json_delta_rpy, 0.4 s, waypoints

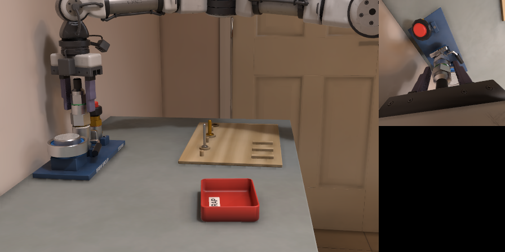R 901 57 136, 1 1 -100, -97 26 0, 54. Base. Camera 474 1038 360, 16 -95 -26, -99 -16 -2

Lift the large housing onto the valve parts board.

{"arm": {"position": {"x": -0.1, "y": -0.2, "z": -0.1}, "grip": 0.11}}
